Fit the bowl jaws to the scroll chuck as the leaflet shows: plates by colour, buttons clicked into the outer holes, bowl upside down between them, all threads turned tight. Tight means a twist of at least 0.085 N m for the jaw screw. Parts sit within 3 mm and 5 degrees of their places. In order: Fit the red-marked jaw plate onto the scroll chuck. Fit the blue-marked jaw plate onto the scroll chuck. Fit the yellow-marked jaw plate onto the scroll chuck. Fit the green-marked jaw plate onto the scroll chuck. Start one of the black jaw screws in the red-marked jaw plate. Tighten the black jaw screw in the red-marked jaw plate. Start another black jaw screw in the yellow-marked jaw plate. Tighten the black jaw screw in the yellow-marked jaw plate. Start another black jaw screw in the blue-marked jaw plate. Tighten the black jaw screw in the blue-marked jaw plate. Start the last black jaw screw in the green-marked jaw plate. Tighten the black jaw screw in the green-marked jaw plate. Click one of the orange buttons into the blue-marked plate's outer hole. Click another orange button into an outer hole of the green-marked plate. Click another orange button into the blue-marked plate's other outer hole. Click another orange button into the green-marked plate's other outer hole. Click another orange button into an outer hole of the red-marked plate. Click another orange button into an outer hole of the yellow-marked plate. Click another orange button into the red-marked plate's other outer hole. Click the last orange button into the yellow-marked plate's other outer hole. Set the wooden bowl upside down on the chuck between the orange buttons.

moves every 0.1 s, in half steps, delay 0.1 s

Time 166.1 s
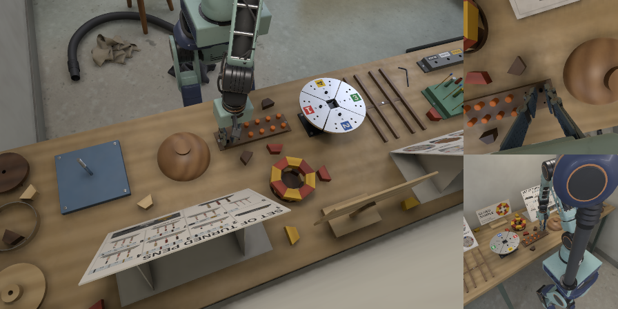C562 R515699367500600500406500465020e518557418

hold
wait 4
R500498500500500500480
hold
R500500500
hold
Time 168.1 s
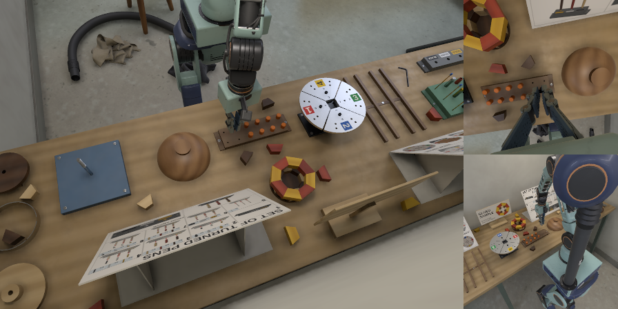C562 R519679369500600499411500454008e516548432

R593464531500422500500
R596484533502418499500
R598494533502418499500
R599500534502416499500
R597500535502416499500
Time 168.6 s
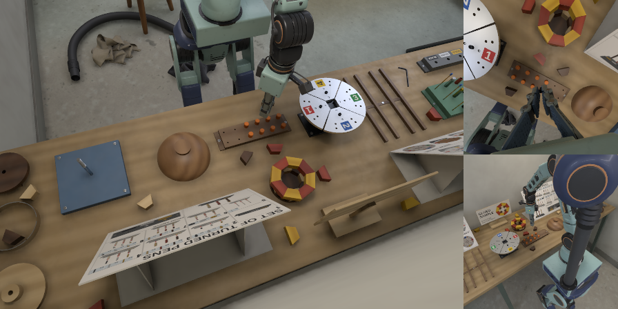C562 R543670377500600500463500407008e518544440

R600502536501416497500
R599502534501418497500
R599500534500416500500
R599500534500416500500
R600500536501416497500
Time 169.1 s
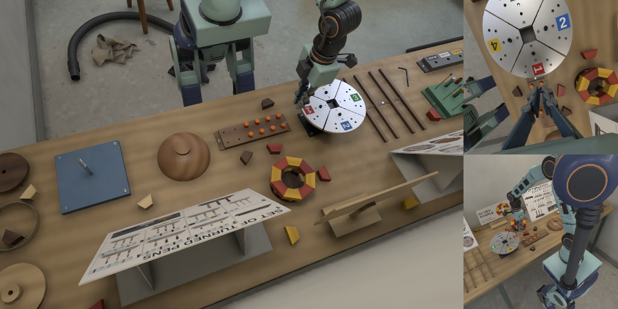C562 R569670387499600500540500408008e524546439

R598500533501418497500
R598500533501418497500e539520485
R599500534501416497500
R592502533499422498500
R579502528499434498500
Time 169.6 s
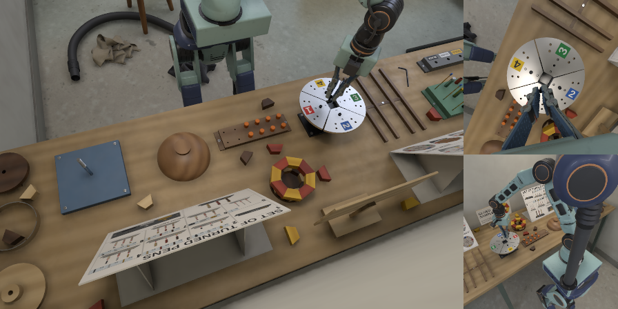C562 R596670397500600500593501464008e534552434

R557506520500452500500
R534510511500472500500
R512508503501488497500
R503502501
hold
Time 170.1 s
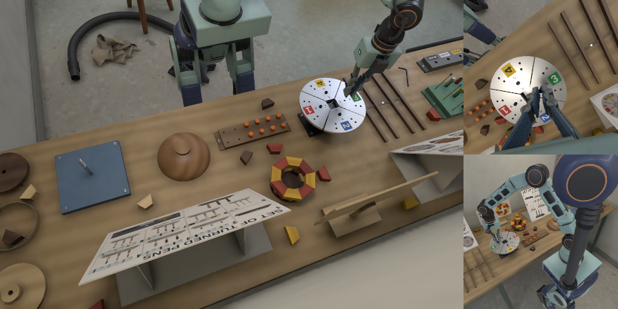C562 R609672401500600500600500502008e540556431

hold
hold
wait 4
R501512497
R500524496
R501526497
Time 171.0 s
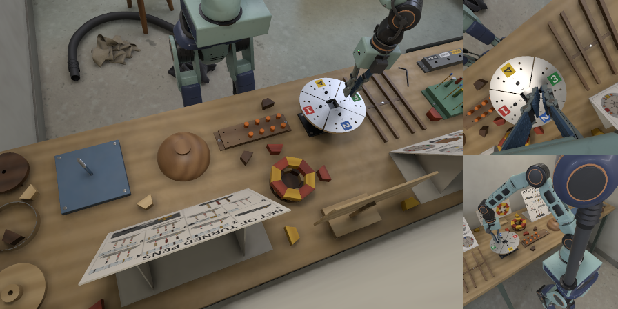C562 R609673401500600500600500502008e540557431

R500520500
R500516500498500501500
R500516500
R500510500
hold
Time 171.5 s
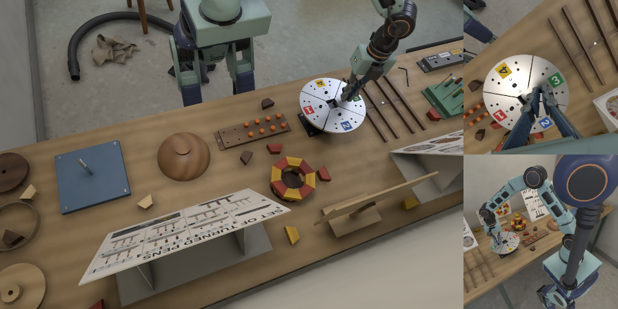C562 R609678401500600500600500502008e543559429

hold
R500504500500548500500
R500502500500598500500
R500502500500618500500
R500502500500620500500
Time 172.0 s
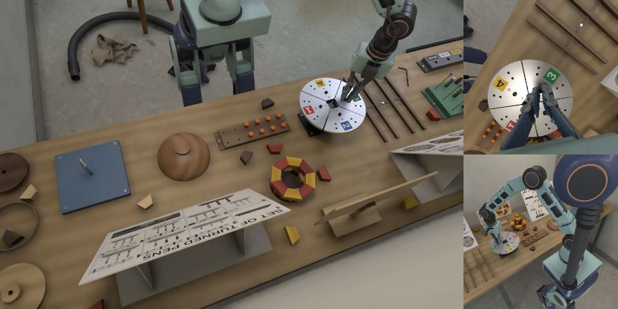C562 R609678401500600500591500458008e544558431

R498502501500620500500
R498502501500618500500
R498502501501620502500
R498502501501618502500
R499502503499618503500
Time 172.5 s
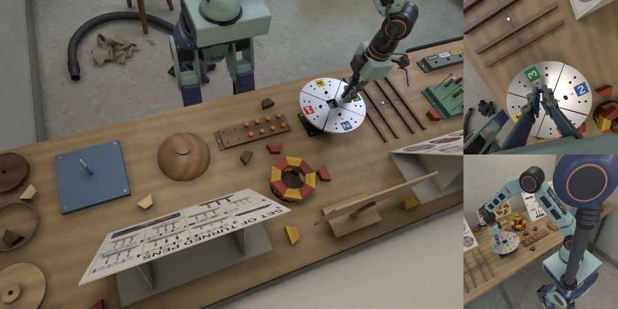C562 R610678400500600500503500400008e549557438

R499502503498620501500e525500535
R499502503500618500500
R499502503500620500500
R499500503501618502500
R499500503501618502500
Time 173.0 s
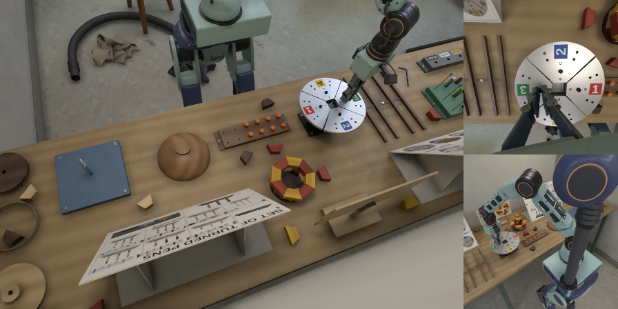C562 R609678400500600500412500452008e554557446

R499500503500620500500
R500500504498620501500
R500500504498618501500
R500500504500618500500e525512535
R500500504500618500500
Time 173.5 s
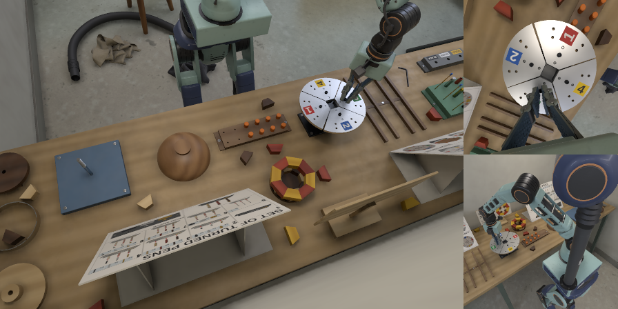C562 R609678400500600500418500557008e559559453

R502500504500616500500
R502500504500618500500
R502500504500610500500
R502500504498568501500
R501500502500526500510
